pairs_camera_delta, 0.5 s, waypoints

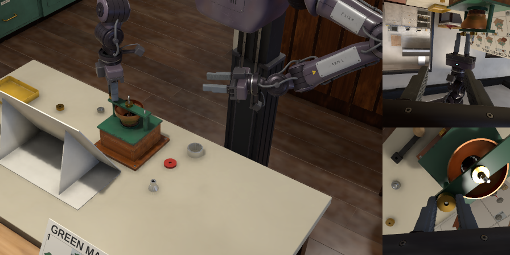R -239 -104 1730, -3 77 64, 34 61 -72, 27. L 53 -138 1705, -97 -6 22, -21 61 -76, 53. Base. Camera 1200, 3 -77 -63

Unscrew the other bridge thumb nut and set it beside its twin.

R: position x=+0 y=+0 z=+0 rotation rx=-0.2 ry=+8.3 rz=+6.8 grip=+8 | L: position x=+0 y=+0 z=+0 | base forward=+0 left=+0 turn_left=+0.0
